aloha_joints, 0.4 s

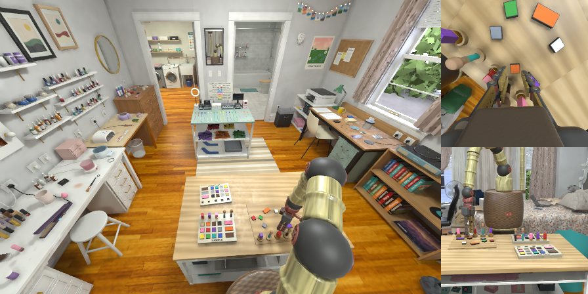R joints 44 34 38 91 0 17 -84, 399 -352 66, -1 1 -100, 65 -76 -1, 34. Torso joints 387. Base. Camera 60 163 1092, 76 -20 -61, -25 -97 0
[0.761, 0.598, 0.667, 1.591, 0.000, 0.291, -1.474, 0.26, 0.387, 0.000, 0.000, 0.000]

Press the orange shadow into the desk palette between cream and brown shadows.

[0.760, 0.602, 0.668, 1.588, 0.004, 0.291, -1.477, 0.26, 0.387, 0.000, 0.000, 0.000]
